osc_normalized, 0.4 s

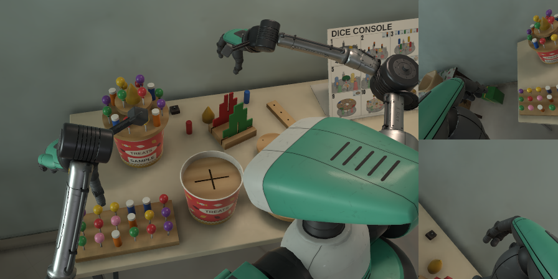R 647 -284 274, 21 -5 -98, 96 -19 22, 55, tips 15 11 124, 24 79 126, 6 82 125, -10 40 66, -21 39 60. L 423 299 436, 0 0 -100, -100 0 0, 96, tips 15 12 123, 21 -106 124, 4 -106 125, -13 -107 122, -28 -104 102. Base. Camera -137 486 1126, 51 -45 -73, -66 -75 0

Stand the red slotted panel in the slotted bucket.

[-0.005, 0.000, -0.444, 0.056, 0.269, 0.001, 0.44, 0.000, 0.063, 0.001, 0.000, -0.063, 0.001, 0.000, -0.054, 0.001, 0.000, 0.000, 0.000, 0.000, 0.000, 0.000, 0.002, 0.000, 0.001, 0.000, 0.000, 0.000, -1.00, 0.000, 0.000, 0.000, 0.000, 0.000, 0.000, 0.000, 0.000, 0.000, 0.000, 0.000, 0.000, 0.000, 0.000, 0.000, 0.000, 0.000, 0.000]
